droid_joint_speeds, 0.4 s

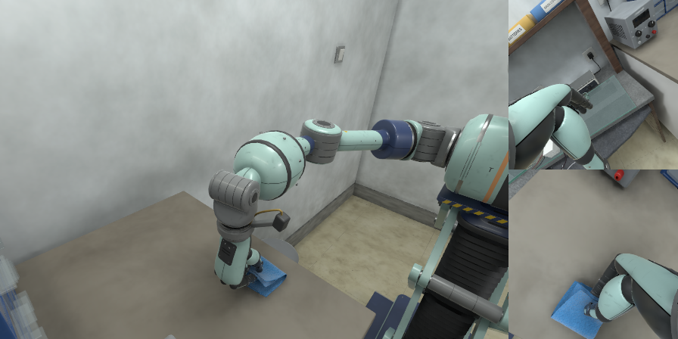R joints 97 34 -97 45 96 -96 11, 621 -354 922, -66 -1 -75, 75 -1 -66, 0, tips 15 36 125, 17 53 126, 6 43 67, -10 41 59. L joints 128 38 -104 119 83 -78 82, 497 101 1059, 0 0 -100, -100 0 0, 96, tips 15 12 123, 21 -106 124, 4 -106 125, -13 -107 122. Torso joints 307. Camera 937 -98 1374, -67 -58 -46, -67 74 4

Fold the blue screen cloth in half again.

[0.00, -0.04, 0.02, -0.09, -0.02, 0.05, -0.05, 0.89, 0.000, -0.010, 0.000, -0.002, 0.010, -0.001, 0.000, 0.002, 0.007, 0.000, -0.002, 0.007, 0.00, 0.00, 0.00, 0.00, 0.00, 0.00, 0.00, 0.00, 0.000, 0.000, 0.000, 0.000, 0.000, 0.000, 0.000, 0.000, 0.000, 0.000, 0.000, 0.000, 0.000]
